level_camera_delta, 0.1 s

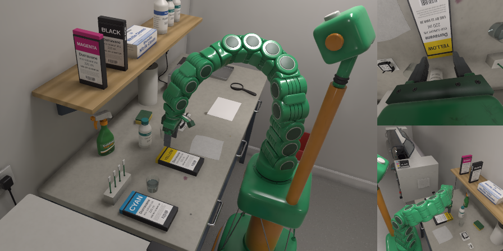R -9 892 1096, -5 100 2, -36 0 -93, 60. Camera 1016, 5 59 80, 100 -8 0

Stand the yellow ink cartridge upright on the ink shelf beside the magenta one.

R505536505498500495500
